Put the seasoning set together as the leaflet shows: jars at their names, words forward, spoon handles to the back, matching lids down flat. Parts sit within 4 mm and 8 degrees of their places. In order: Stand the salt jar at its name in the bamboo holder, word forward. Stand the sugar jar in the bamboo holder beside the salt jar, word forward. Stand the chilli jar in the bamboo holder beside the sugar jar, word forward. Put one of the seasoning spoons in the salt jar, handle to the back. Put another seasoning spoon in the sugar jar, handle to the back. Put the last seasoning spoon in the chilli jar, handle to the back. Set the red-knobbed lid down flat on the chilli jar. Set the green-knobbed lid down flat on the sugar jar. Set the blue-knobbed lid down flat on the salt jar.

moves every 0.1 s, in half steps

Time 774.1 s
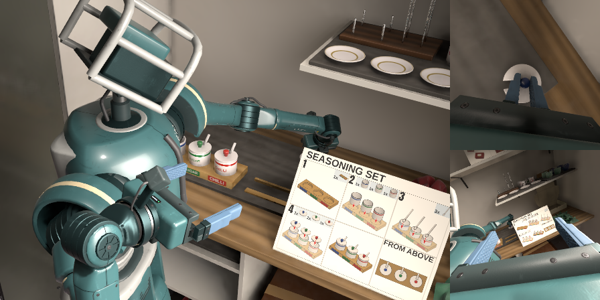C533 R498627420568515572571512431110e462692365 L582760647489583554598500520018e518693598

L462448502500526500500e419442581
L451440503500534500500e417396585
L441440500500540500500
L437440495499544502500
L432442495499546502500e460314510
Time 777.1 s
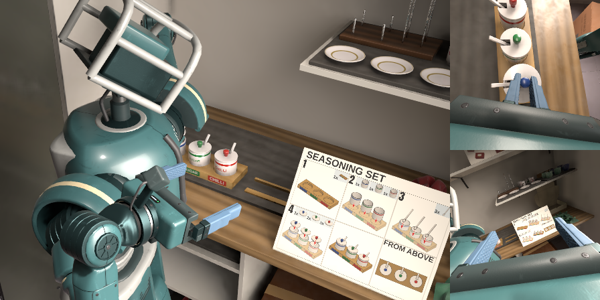C533 R498627421568515572571511431110e462692365 L467737644536583458426499433018e458638616

L502492505501502503500e517496502
L501494503e511496501
hold
hold
hold
L499500502
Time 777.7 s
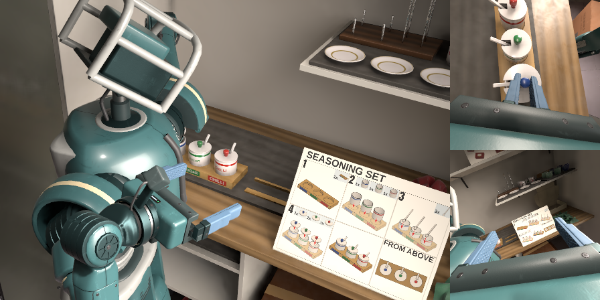C533 R498627421568515572571511431110e462692366 L467736645535584459426498433018e461637616

L498498504499502502500
hold
hold
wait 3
R500502500 L502502501
R500504500 L500504500
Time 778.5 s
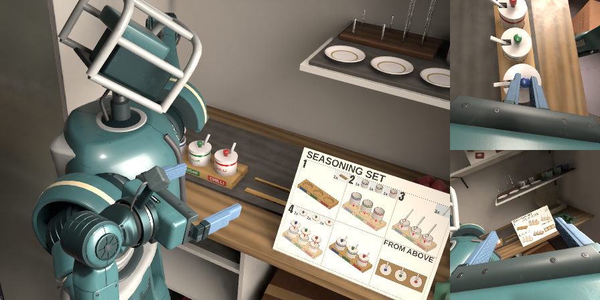C533 R498627421568515572571511431110e462692366 L467736645534584458425497434018e461637616

R500504500e501504498 L500504500e498504499
R500506500 L500504500e498506499
R500506500 L500504500e500506500
R500506500 L500506500e500506500
R500508500 L500508500e500508500
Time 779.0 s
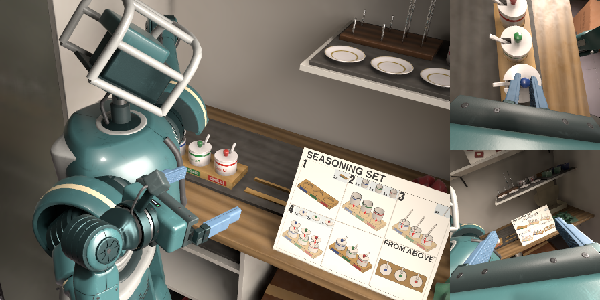C533 R498629421568515572571511431110e462693366 L467738645534584458425497434018e461639616

R500510500 L500508500e500510500
R500510500 L500508500
R500508500e500508500 L500510500e500508500
R500510500e500510500 L500510500e500510500
R500510500e501510498 L500510500e500510500
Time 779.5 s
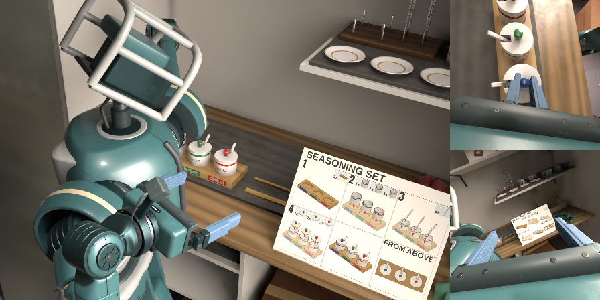C533 R498632421568515572571511431110e462696366 L467741645534584458425497434018e461642616

R501508498e501508498 L500508500e500508500
R501508498e500508500 L500508500e499508497
R500510500e500510500 L500508500e500508500
R500508500e500508500 L500508500e500508500
R500508500e500508500 L500508500e500508500
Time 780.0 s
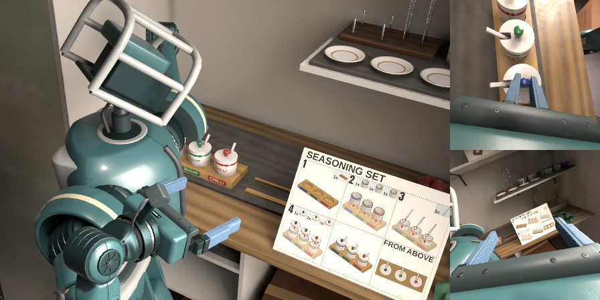C533 R498634421568515572571511431110e462699366 L467743645534584458425497434018e461644616

R500508500e500506500 L500506500e500506500
R500506500e500506500 L500504500
R500504500 L500504500
hold
R500502500
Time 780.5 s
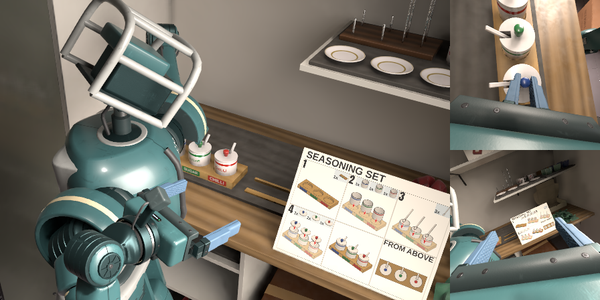C533 R498635421568515572571511431110e462700366 L467744645534584458425497434018e461645616

hold
hold
L500502500500498500500
L500502500501494498500
L500500500501488498500
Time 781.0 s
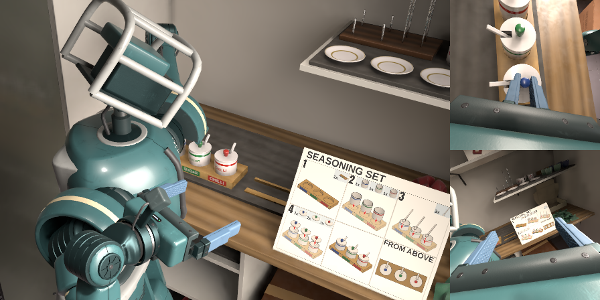C533 R498635421568515572571511431110e462700366 L467744645536584459427498431018e461645616

L500500500501484498500
L500500500501484498500
L500500500500490500500
hold
L500500500500506500500
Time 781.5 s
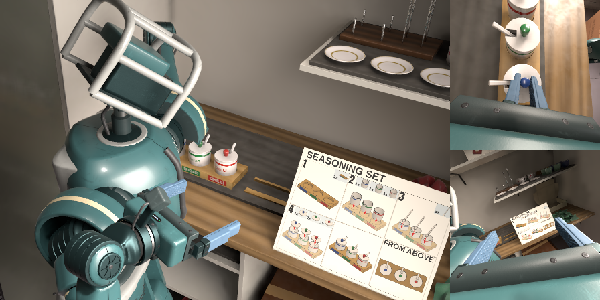C533 R498635421568515572571511431110e462700366 L467744645540584463434498425018e459644615

L500502500500514500500
L500502500500512500500
L500502500501508498500
hold
hold
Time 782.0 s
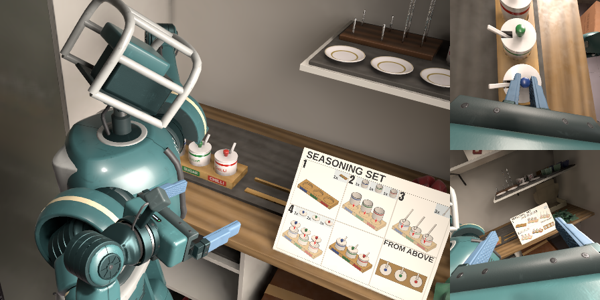C533 R498635420568515572571511431110e462700366 L467744645537584459428498431018e460645616

L500500500500500500500
hold
hold
hold
L500500500500500500515
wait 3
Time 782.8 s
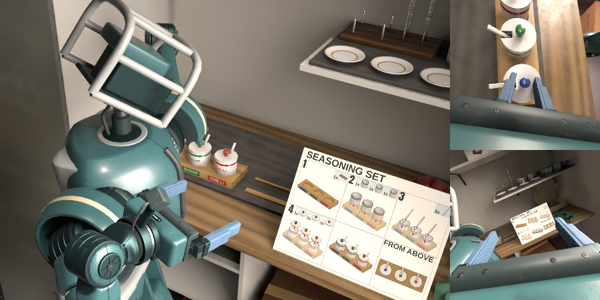C533 R498635421568515572571511431110e462700366 L467744645537584459428498431033e460645616

hold
L499494502
L495486504
L493472508
L492460511e515484497
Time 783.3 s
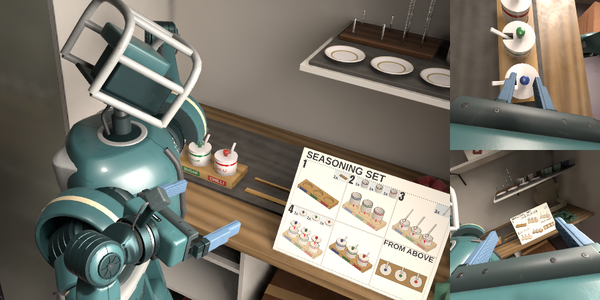C533 R498635421568515572571511431110e462700366 L466739646537584459428498431033e460643615

L491462509e518484496
R500500500 L494474506
L497486505
hold
hold
hold
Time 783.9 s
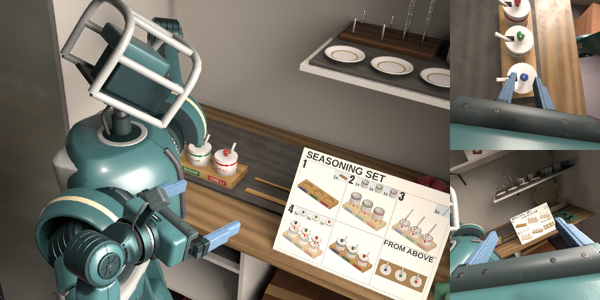C533 R498635421568515572571511431110e462700366 L464734648537584459428498431033e463641615

hold
L496492491500498500540
L490482481499494497540
L481464467498490495540
L476452455497486494540e489450474
